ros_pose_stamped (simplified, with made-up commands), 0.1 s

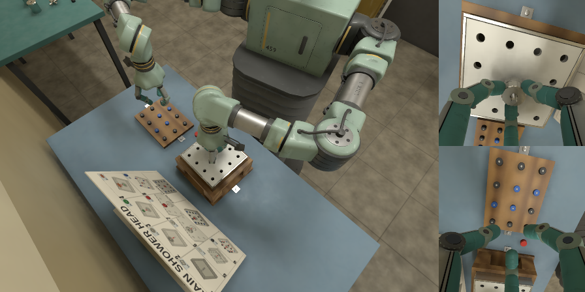R 402 -307 171, 0 0 -100, -82 57 0, 35, tips 0 -26 147, 22 13 147, -22 12 147. L 454 -48 129, 0 0 -100, 88 48 0, 24, tips 0 22 147, 16 -8 146, -17 -11 147. Base. Camera 744 160 818, -40 -26 -88, -52 85 -1
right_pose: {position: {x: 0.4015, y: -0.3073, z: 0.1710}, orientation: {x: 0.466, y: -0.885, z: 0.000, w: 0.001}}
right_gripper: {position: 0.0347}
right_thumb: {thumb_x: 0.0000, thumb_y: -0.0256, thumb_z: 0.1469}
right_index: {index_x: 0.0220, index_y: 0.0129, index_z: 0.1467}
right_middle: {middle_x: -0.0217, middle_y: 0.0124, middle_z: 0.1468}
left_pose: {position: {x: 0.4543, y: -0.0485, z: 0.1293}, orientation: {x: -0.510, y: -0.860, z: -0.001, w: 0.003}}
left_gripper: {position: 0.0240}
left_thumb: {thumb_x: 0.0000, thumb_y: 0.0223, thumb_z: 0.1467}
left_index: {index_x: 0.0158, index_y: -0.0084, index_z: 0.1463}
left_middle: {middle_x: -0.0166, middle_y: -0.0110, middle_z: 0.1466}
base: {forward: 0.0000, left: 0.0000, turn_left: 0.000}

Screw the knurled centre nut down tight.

right_pose: {position: {x: 0.4016, y: -0.3076, z: 0.1708}, orientation: {x: 0.466, y: -0.885, z: 0.000, w: 0.001}}
right_gripper: {position: 0.0352}
right_thumb: {thumb_x: 0.0000, thumb_y: -0.0255, thumb_z: 0.1470}
right_index: {index_x: 0.0224, index_y: 0.0135, index_z: 0.1465}
right_middle: {middle_x: -0.0216, middle_y: 0.0123, middle_z: 0.1468}
left_pose: {position: {x: 0.4549, y: -0.0507, z: 0.1299}, orientation: {x: -0.745, y: -0.667, z: 0.001, w: 0.000}}
left_gripper: {position: 0.0094}
left_thumb: {thumb_x: 0.0000, thumb_y: -0.0006, thumb_z: 0.1348}
left_index: {index_x: -0.0103, index_y: 0.0055, index_z: 0.1283}
left_middle: {middle_x: 0.0092, middle_y: 0.0061, middle_z: 0.1287}
base: {forward: 0.0000, left: -0.0002, turn_left: -0.001}
